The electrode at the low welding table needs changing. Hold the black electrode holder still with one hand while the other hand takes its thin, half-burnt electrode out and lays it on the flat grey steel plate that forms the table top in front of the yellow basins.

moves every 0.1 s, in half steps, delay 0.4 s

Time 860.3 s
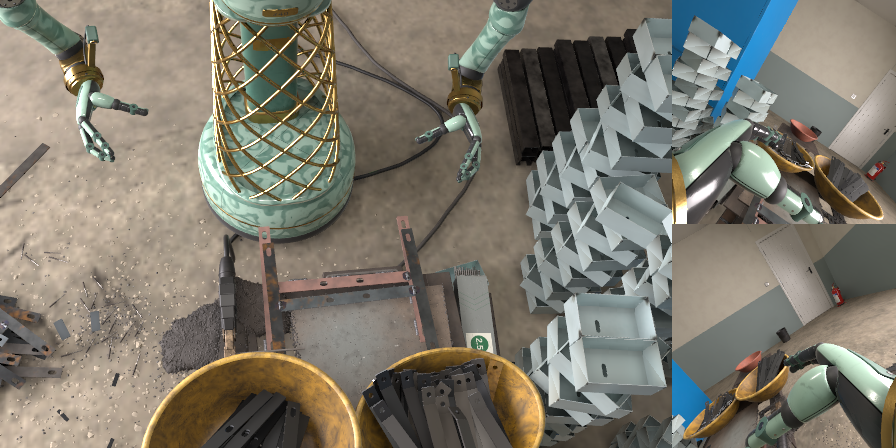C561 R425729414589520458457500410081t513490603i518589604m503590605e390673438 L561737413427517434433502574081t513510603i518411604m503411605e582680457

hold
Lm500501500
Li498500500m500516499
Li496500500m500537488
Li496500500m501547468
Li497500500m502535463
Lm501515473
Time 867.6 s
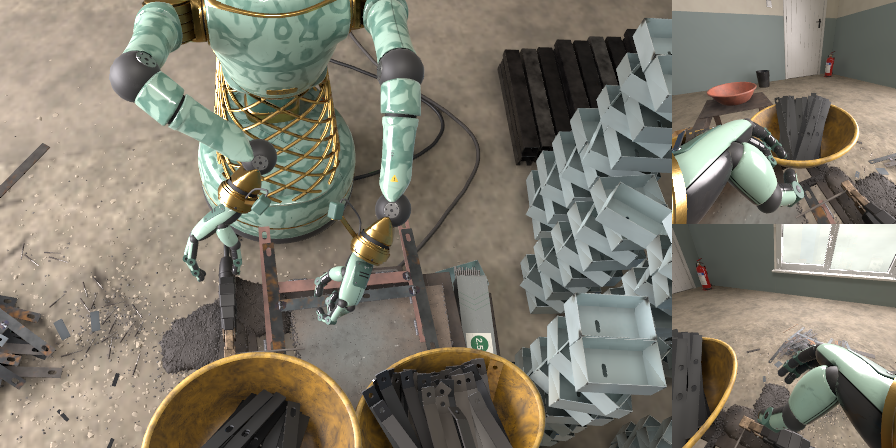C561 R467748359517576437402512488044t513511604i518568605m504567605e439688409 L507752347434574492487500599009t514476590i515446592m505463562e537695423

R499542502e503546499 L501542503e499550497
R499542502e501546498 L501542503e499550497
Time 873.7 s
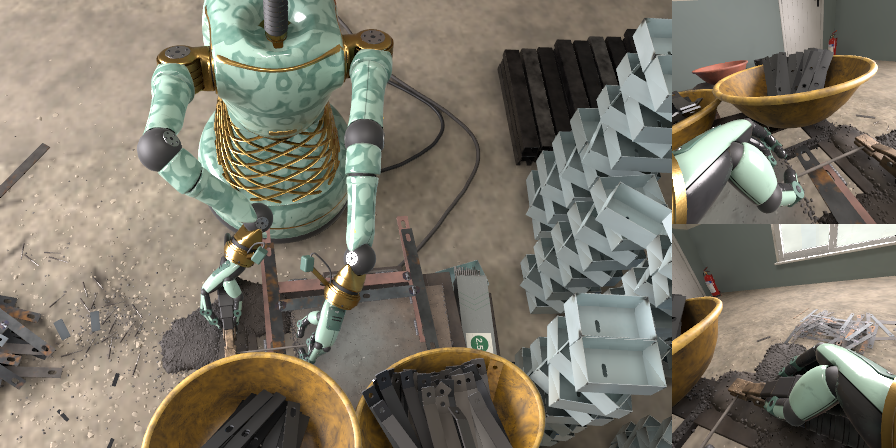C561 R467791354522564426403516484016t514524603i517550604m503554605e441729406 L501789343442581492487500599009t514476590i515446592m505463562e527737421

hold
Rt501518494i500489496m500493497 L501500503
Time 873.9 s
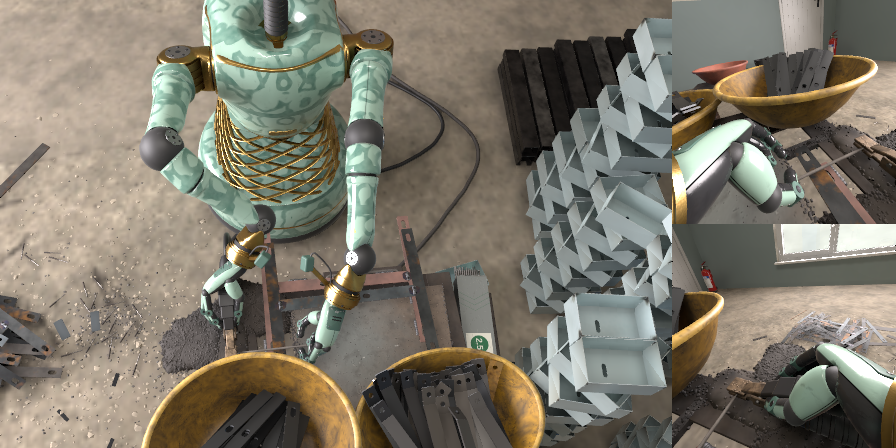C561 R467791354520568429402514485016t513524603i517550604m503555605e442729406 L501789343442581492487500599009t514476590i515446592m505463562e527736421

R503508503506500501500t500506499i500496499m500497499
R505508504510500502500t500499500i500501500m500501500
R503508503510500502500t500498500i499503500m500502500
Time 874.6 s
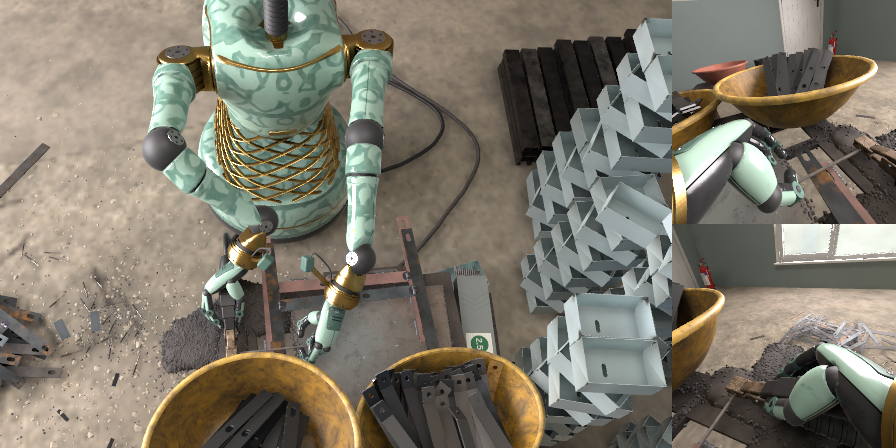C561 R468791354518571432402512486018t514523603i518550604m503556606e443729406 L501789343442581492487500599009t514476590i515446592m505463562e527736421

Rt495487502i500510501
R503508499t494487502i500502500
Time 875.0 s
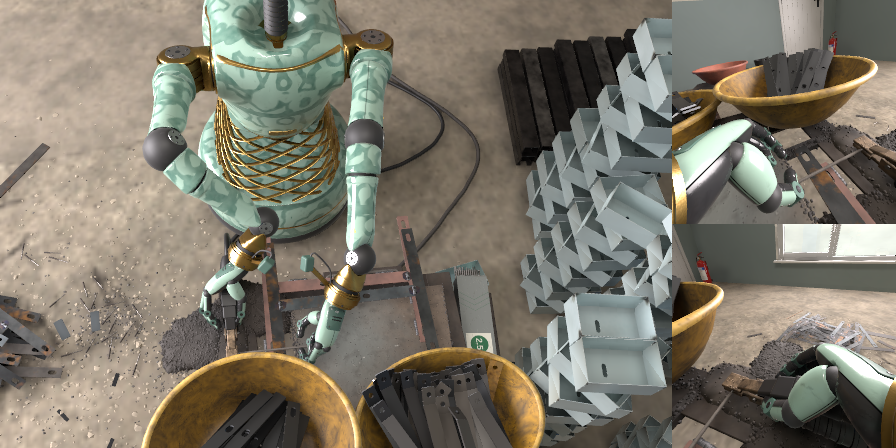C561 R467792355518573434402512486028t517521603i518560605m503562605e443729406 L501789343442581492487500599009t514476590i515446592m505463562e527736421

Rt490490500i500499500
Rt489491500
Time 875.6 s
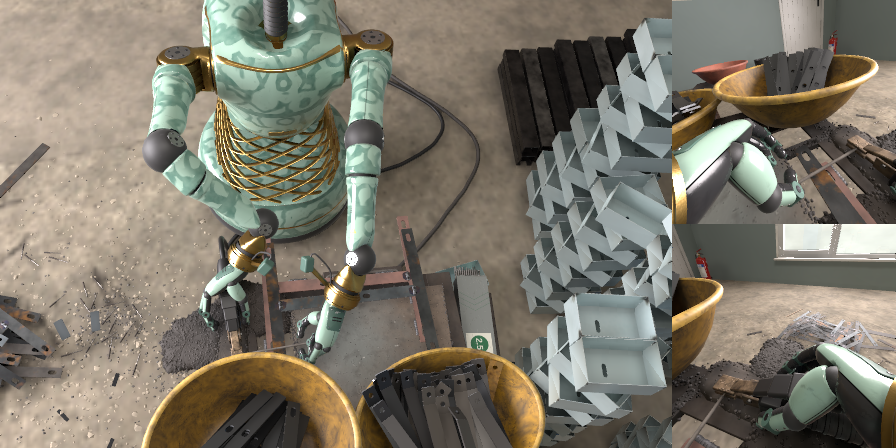C561 R468793354519574435402513486044t512508605i518565605m503564605e443729406 L501789343442581492487500599009t514476590i515446592m505463562e527736421

R502500501t502505500i500495500m500494500
R504498502t501505500
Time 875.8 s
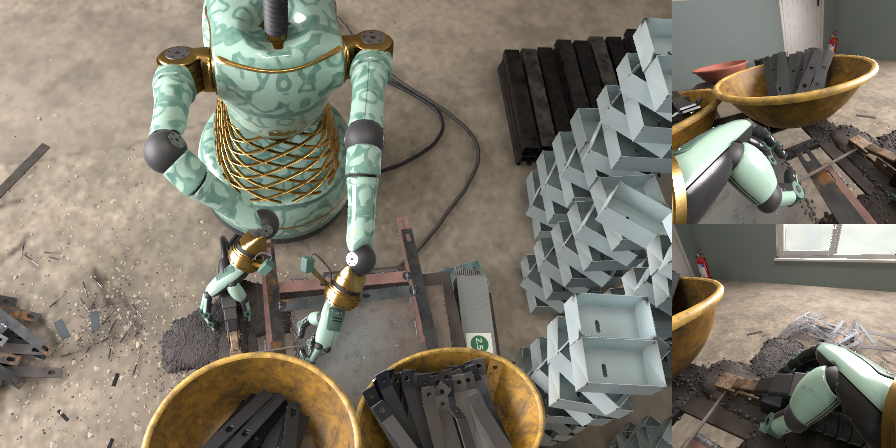C561 R468793354518574435402512486044t509507605i518565605m503564605e443729406 L501789343442581492487500599009t514476590i515446592m505463562e527736421

R505500502t501505500i500494500m500494500
R504500502t501500500i500494500m500494500
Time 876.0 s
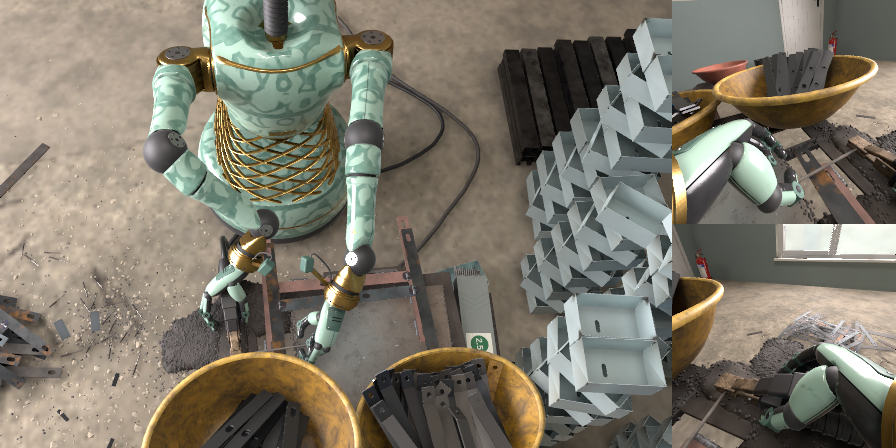C561 R468793354518574435402512486039t511512605i518565605m503564605e443729406 L501789343442581492487500599009t514476590i515446592m505463562e527736421

Ri500494500m500494500
Ri500494500m500499500
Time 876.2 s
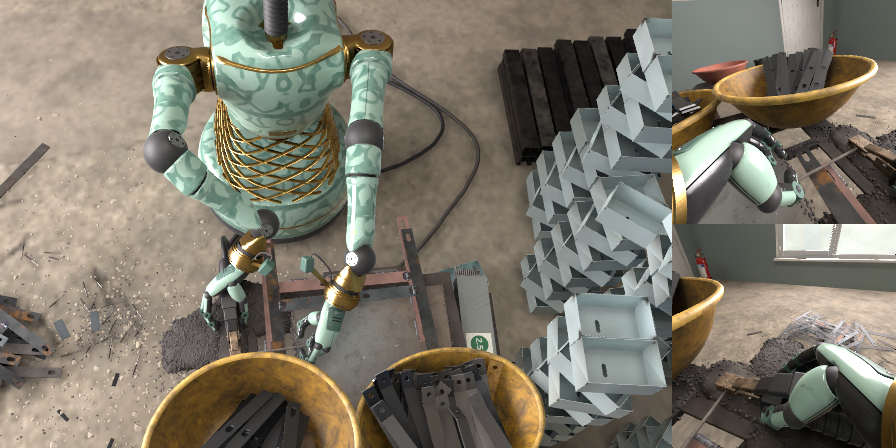C561 R468793354518574435402512486035t512514605i518562606m503561606e443729406 L501789343442581493487500599009t514476590i515446592m505463562e527736421

R499500502496500498500i500494500
R501500503491500496500i500494500 L500498504
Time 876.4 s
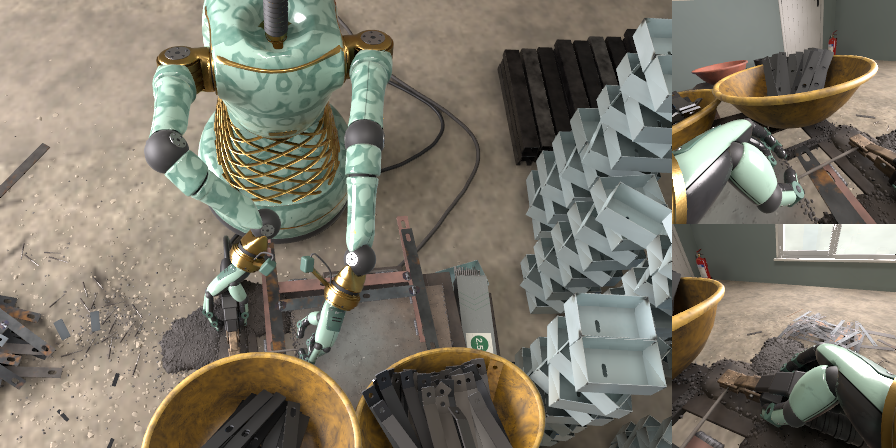C561 R469793354518574435402512486029t512516605i518559606m503558606e443729406 L501789343442581493487500599009t514476590i515446592m505463562e527736421

R501500503485500493500t501510498i500494498m500495498
R498502504483500490500t502521495i499489495m501492497
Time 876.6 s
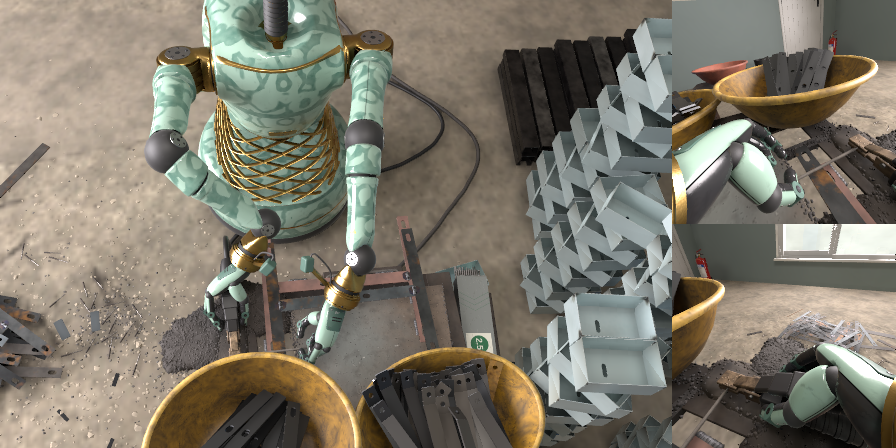C561 R468793354518574435402512486028t513515605i518555606m503556606e443729406 L501789343442581493487500599009t514476590i515446592m505463562e527736421

R498504504484500491500t503530490i499484492m501490496
Rt503529491
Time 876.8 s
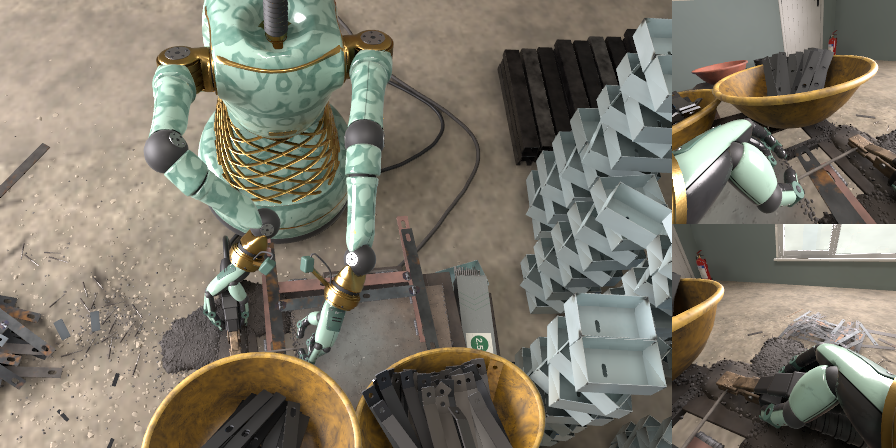C561 R468793354519573434402513486028t513515605i518553606m503556606e443729406 L501789343442581493487500599009t514476590i515446592m505463562e527736421

R501506503495500498500
hold
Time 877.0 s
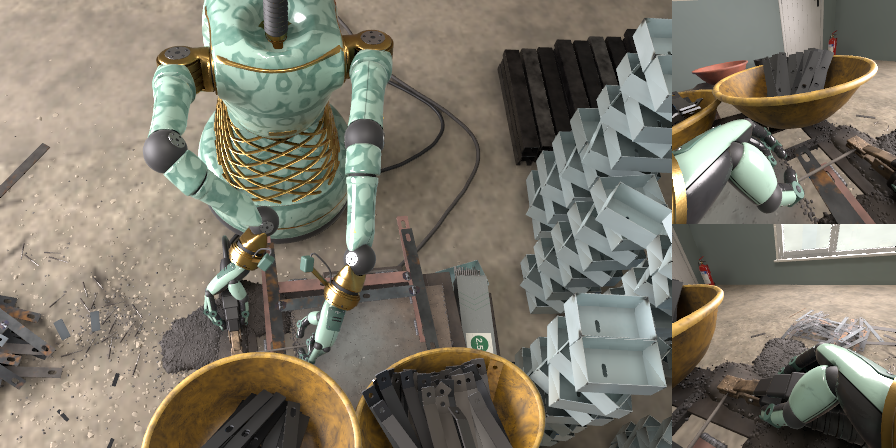C561 R469793354521568430402515485025t512515605i518552606m503554605e443729406 L501789343442581492487500599009t514476590i515446592m505463562e527736421

hold
L497504503
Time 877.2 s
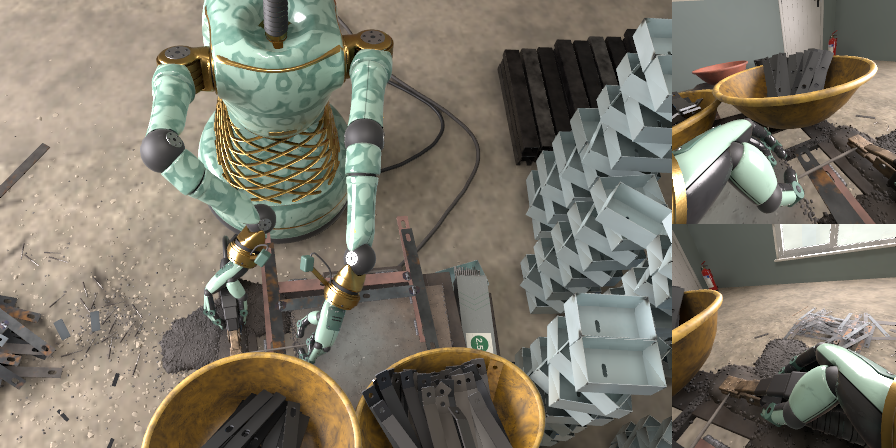C561 R468792355523565428403517484023t512517604i518551605m504554605e442729406 L501789343442581492487500599009t514476590i515446592m505463562e527736421

L492510503499498502500
L487514501
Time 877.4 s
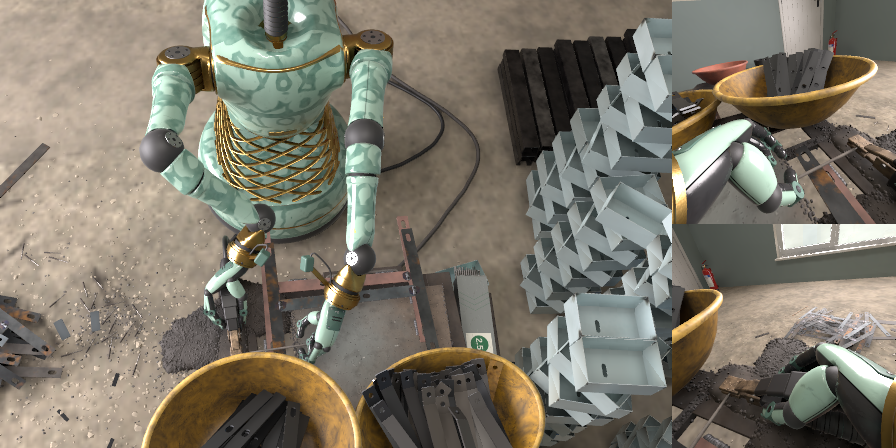C561 R468792355524565428403517484023t512517604i518551605m504554605e442729406 L501789343442581492487500599009t514476590i515446592m505463562e527736421

L484516502499498502500
L482518501499498502500
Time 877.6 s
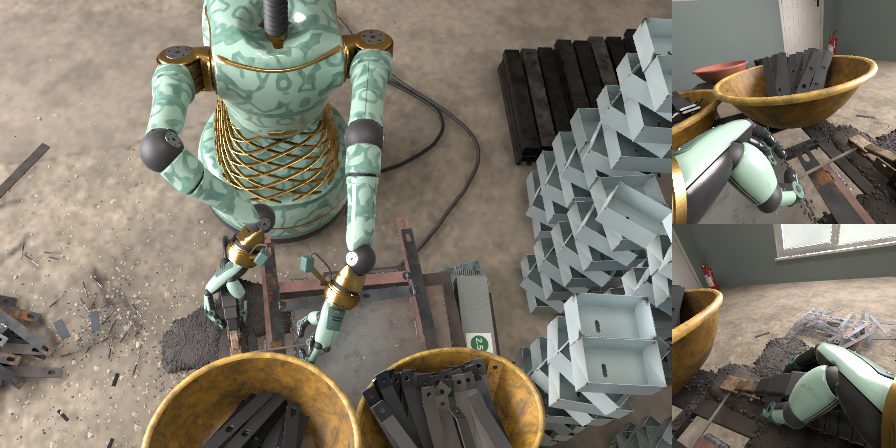C561 R468793355524565428403517484023t512517604i518551605m504554605e441729406 L501789343442581492487500599009t514476590i515446592m505463562e527736421

L484518502499498502500
L486516502499498502500
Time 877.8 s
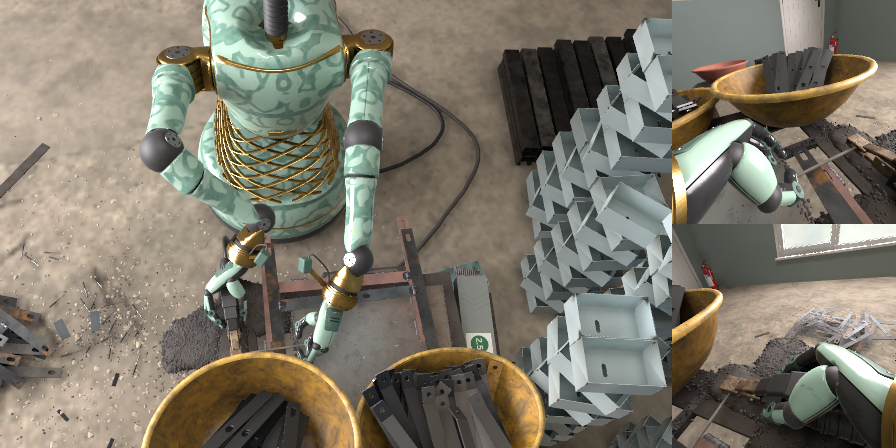C561 R468793355524565428403517484023t512517604i518551605m504554605e441729406 L500790343441581492486500599009t514476590i515446592m505463562e527737421

L488512501499498502500
L492510503499498502500
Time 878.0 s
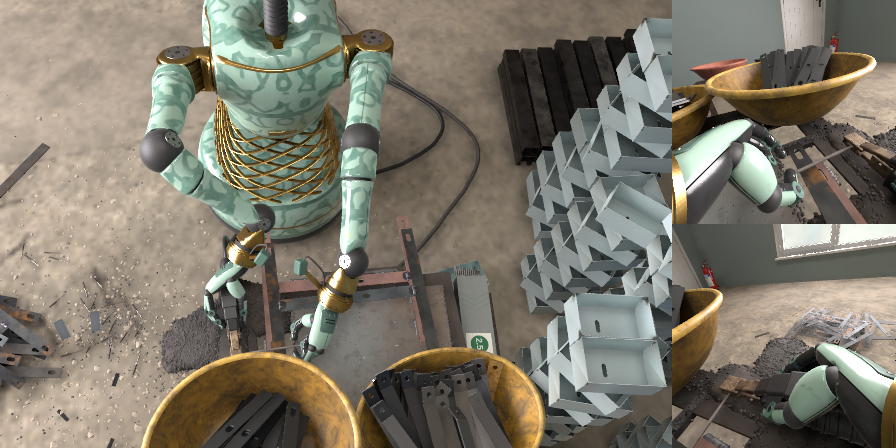C561 R468793355524565428403517484023t512517604i518551605m504554605e441729406 L498792342441580491486500599009t514476590i515446592m505463562e526739421

L495506502
L497502503
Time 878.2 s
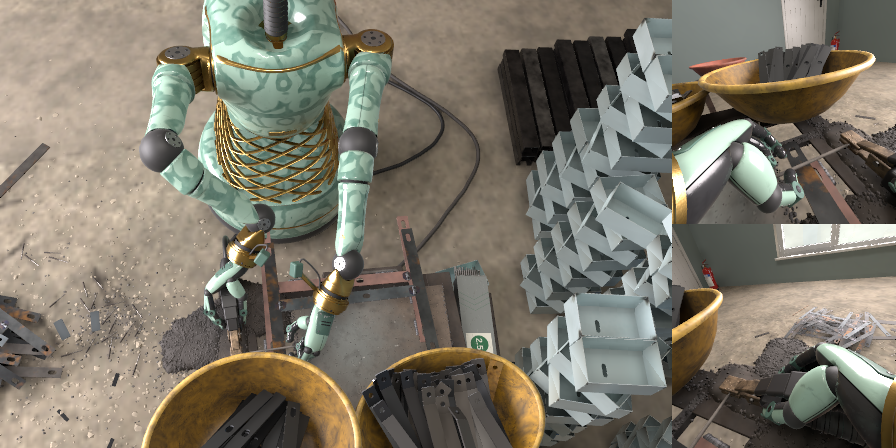C561 R468793355524565428403517484023t512517604i518551605m504554605e441729406 L496794342440580491485500599009t514476590i515446592m505463562e525741421

hold
hold
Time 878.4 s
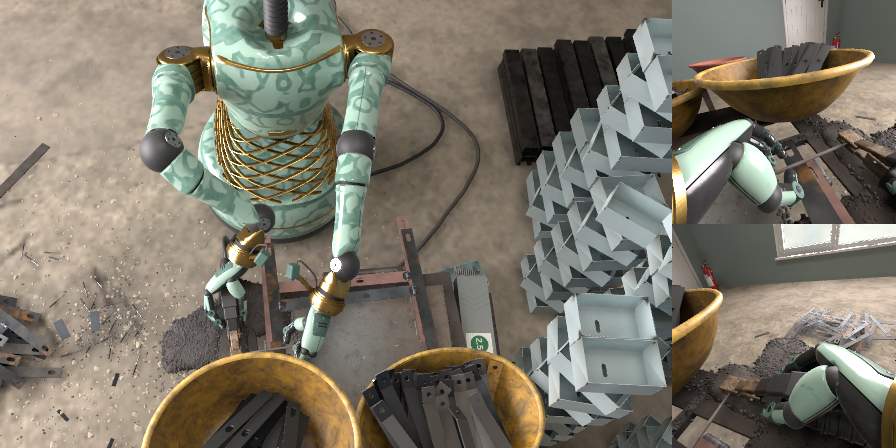C561 R468793355524565428403517484023t512517604i518551605m504554605e441729406 L494796342440579490484500599009t514476590i515446592m505463562e524744421

hold
hold
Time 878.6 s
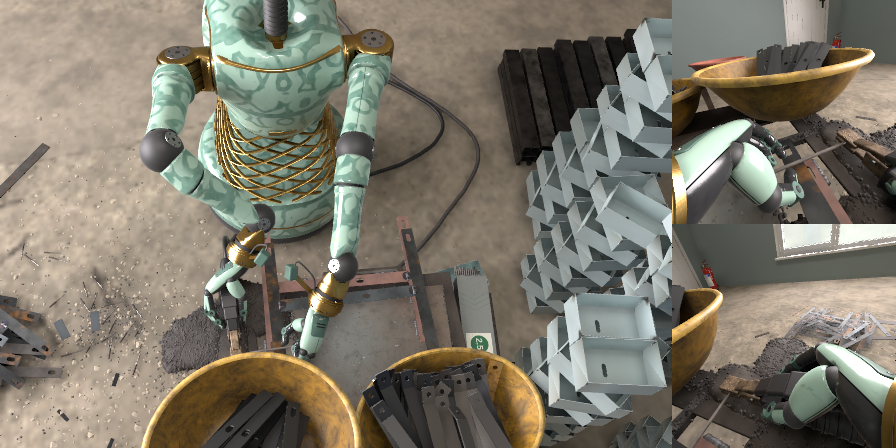C561 R468793355524565428403517484023t512517604i518551605m504554605e441729406 L494796342440579490484500599009t514476590i515446592m505463562e524745421

hold
Rt504528491 L502498501
hold
L500500504
hold
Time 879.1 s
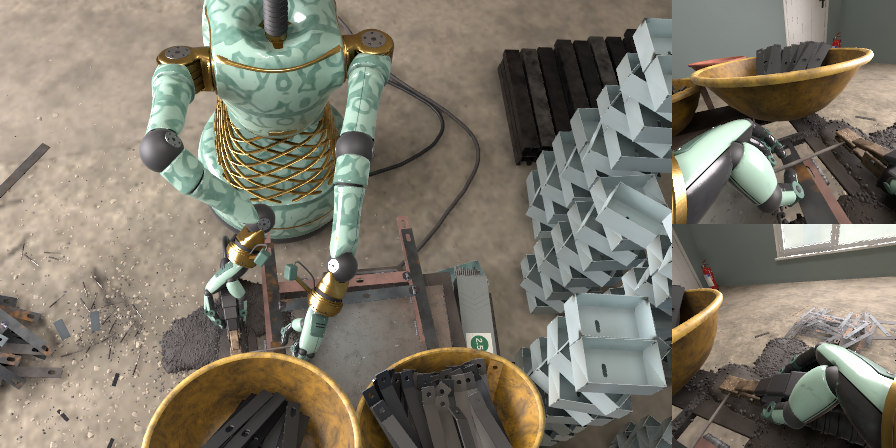C561 R468793355524565428403517484023t512517604i518551605m504554605e441729406 L494796342440579490484500599009t514476590i515446592m505463562e524745421

hold
L502500505t500496500i500504500
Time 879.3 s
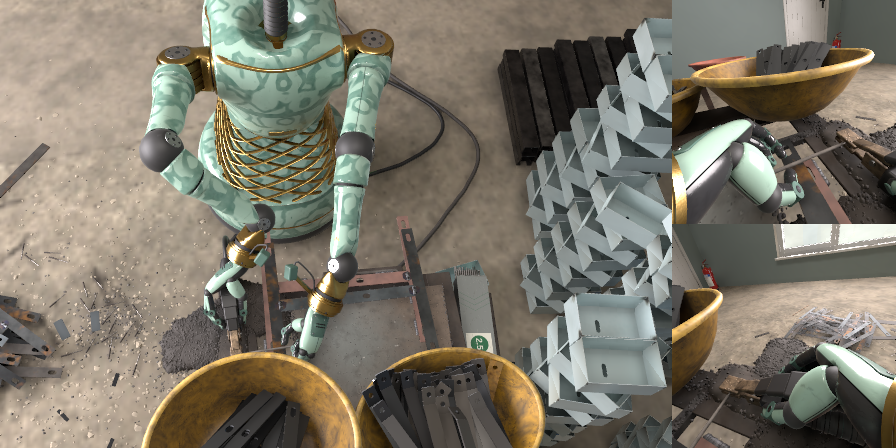C561 R468793355524565428403517484023t512517604i518551605m504554605e441729406 L494796341440579490484500599009t514476590i515446592m505463562e524745421

Lt500495500i500505500
Li500505500
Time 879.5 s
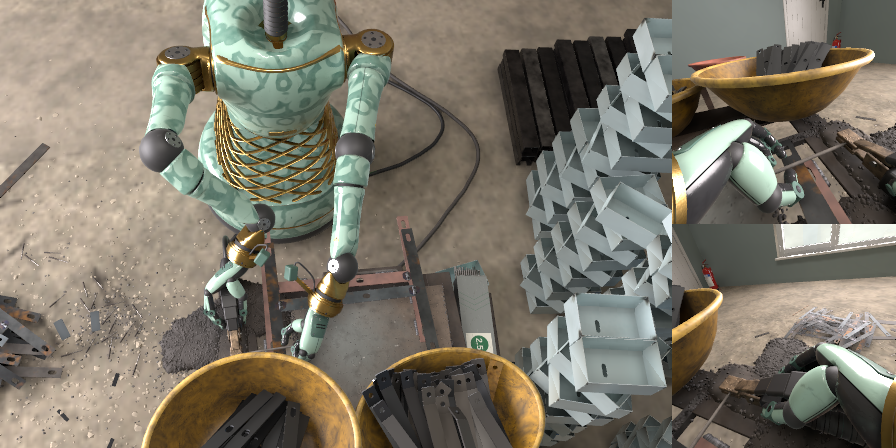C561 R468793355524565428403517484023t513517604i518551605m504554605e441729406 L494796342440579490484500599009t514476590i515446592m505463562e524746421

Li500505500
Lt500503500i501505500
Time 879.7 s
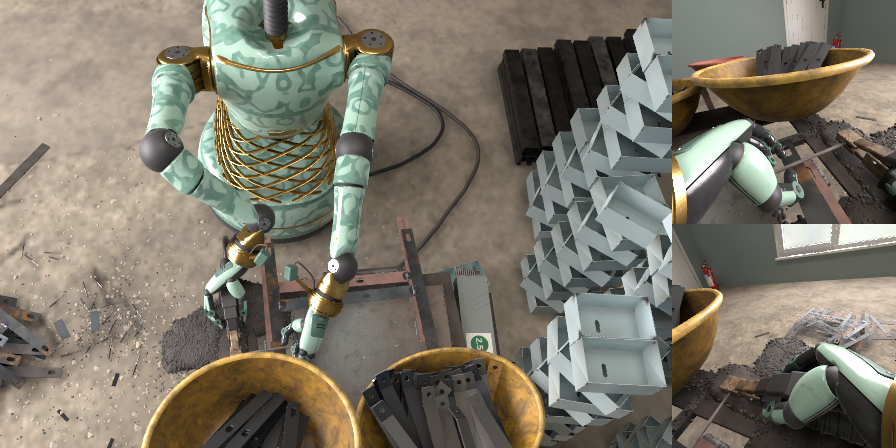C561 R468793355524565428403517484023t513517604i518551605m504554605e441729406 L494796342440579490484500599009t514476590i515446592m505463562e524745421

Li501506500
Lt500501499i500504499
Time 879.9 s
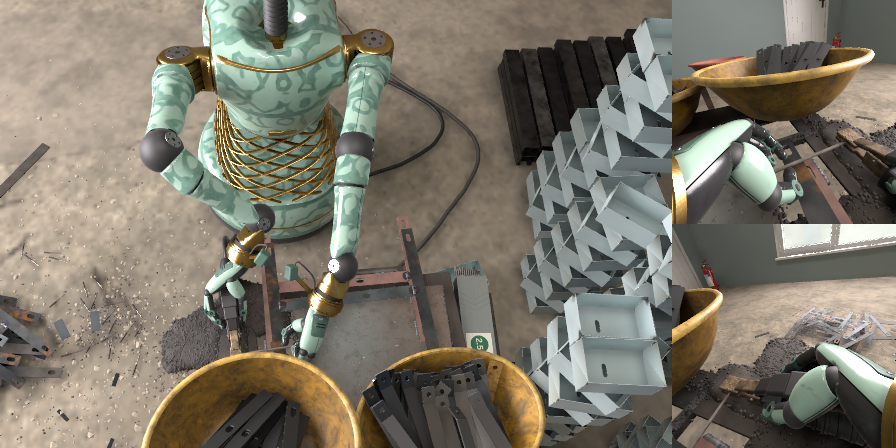C561 R468793355524565428403517484023t513517604i518551605m504554605e441729406 L494796342440579490484500599005t514473590i515448592m505463562e524745421

Lt500496499i500502498m500500499
Lt501495499i501502498m500500497
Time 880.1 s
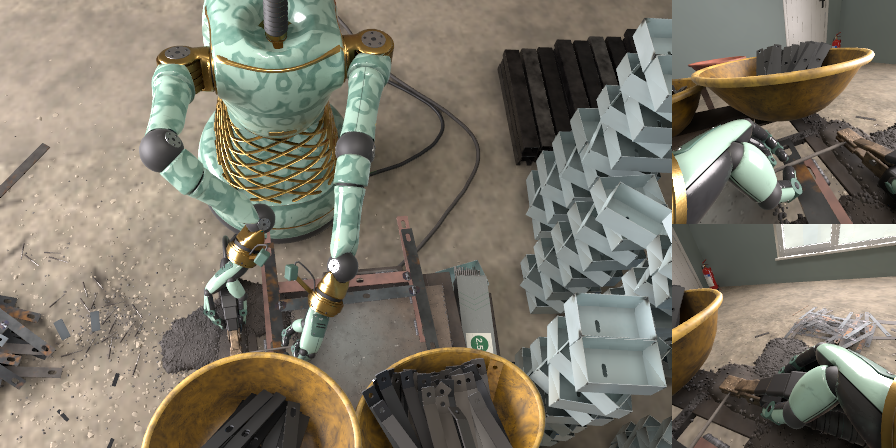C561 R468793355524565428403517484023t513517604i518551605m504554605e441729406 L494796342440579490484500599002t514472591i515451592m505463562e524745421

Lt500495500i500502500m500500501
Lt500499499i500501500m500500501
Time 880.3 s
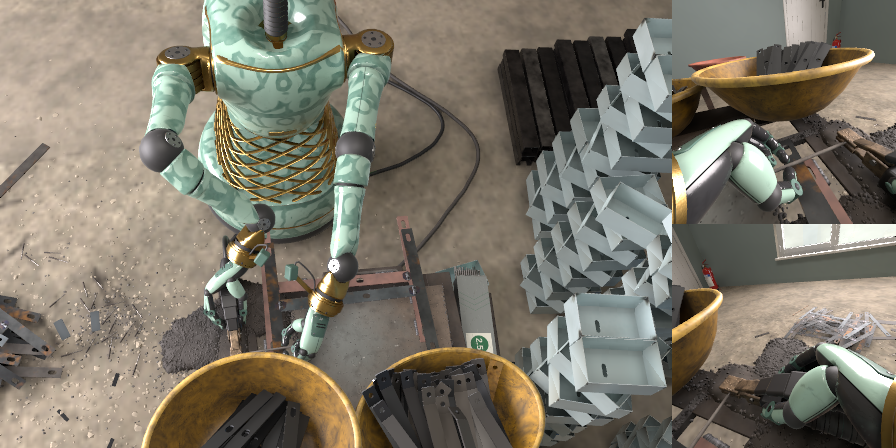C561 R468793355524565428403517484023t513517604i518551605m504554605e441729406 L494796342440579490484500599002t514473591i516453592m505463562e524745421

R500506500488502501500 L500498504502500496500t500498499i500501500m500500499
R501508503482502501500 L500496504501500492500i500502499m500500497
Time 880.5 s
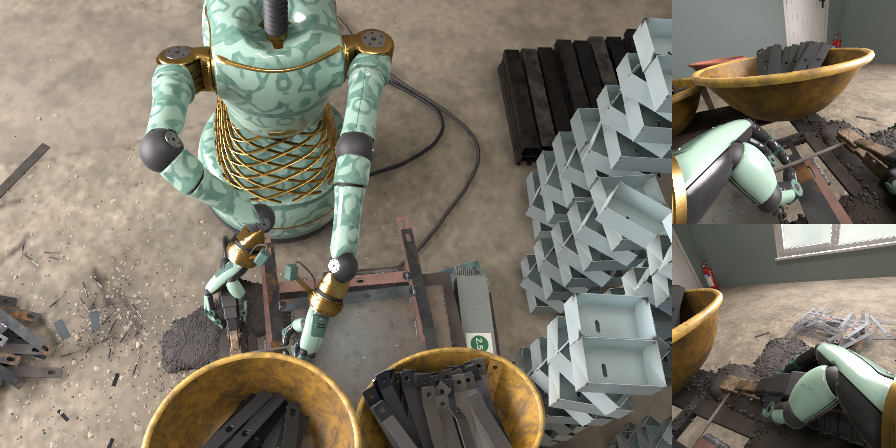C561 R468793355524565428403517484023t513517604i518551605m504554605e441729406 L494796342440579490484500599001t514473590i516456591m505464562e524745421

R501510503481502498500 L501496503502500490500t501497499i501503499
R502514501484502497500 L501498503501500492500m500500497
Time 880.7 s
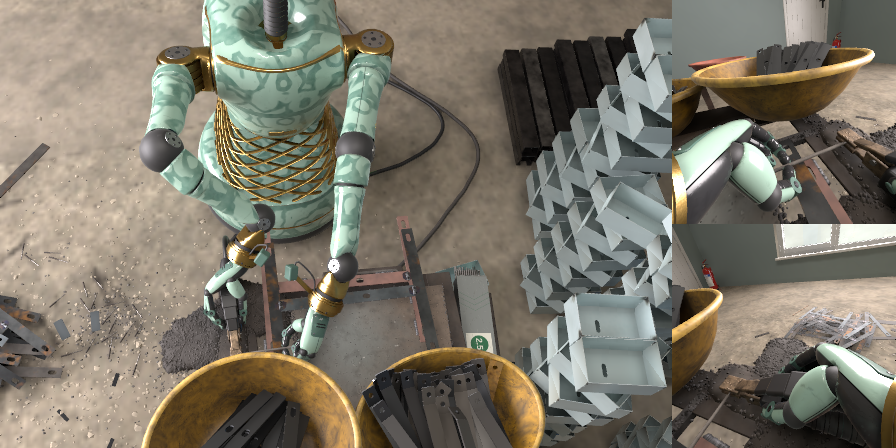C561 R468793355524565428403517484023t513517604i518551605m504554605e441729406 L494796342440579490484500599000t515471590i516457591m505463561e524745421

R502514501486502498500 Li500502499
hold
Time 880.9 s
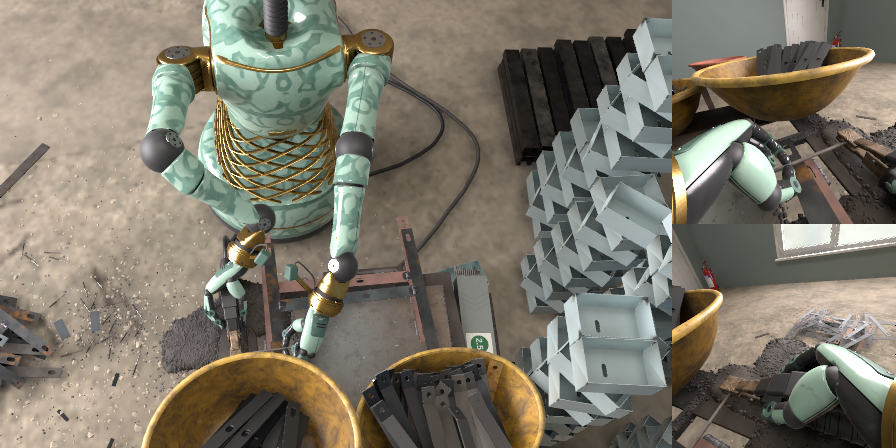C561 R468792355523564427403516484023t513517604i518551605m504553605e442729406 L494796342441580490484500599000t514471590i516457591m505463562e523745421

hold
hold
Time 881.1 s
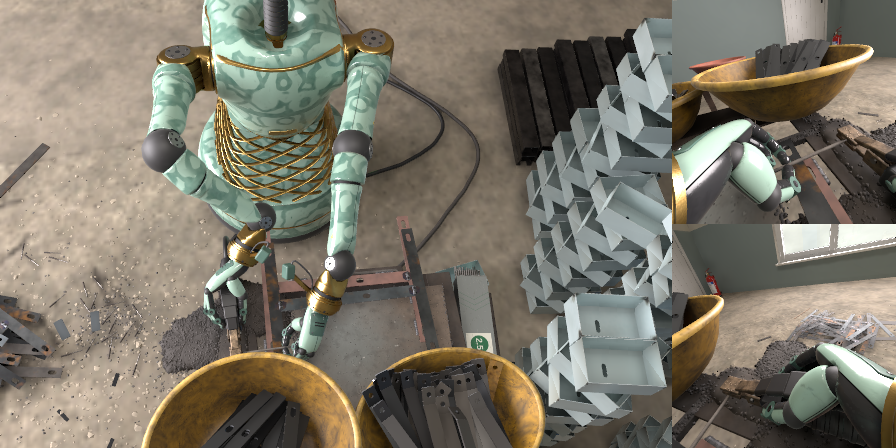C561 R468792355523561425403515483023t513517604i518551605m504553605e442730406 L494795342444582491484500599000t515471590i516458591m505463559e522745421

hold
R501514503481504498500
